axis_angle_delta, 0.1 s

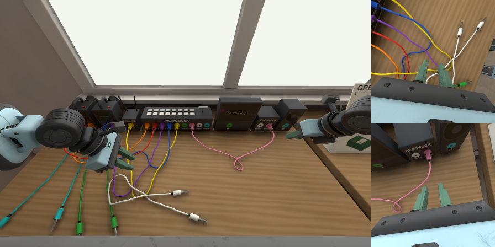R 490 -414 127, 42 0 -91, 0 -100 -1, 26. L 393 189 106, 6 -42 -91, -99 -13 0, 26. Base. Head 0 46. Camera 191 1 503, 70 0 -72, 0 -100 0

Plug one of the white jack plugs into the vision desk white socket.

right position: -0.1 -0.1 0.0; rotation: 0.66 -0.75 0.08 0.1
left position: -0.1 -0.1 0.0; rotation: 0.76 -0.65 -0.11 0.1
base: -1.2 -1.2 0.0
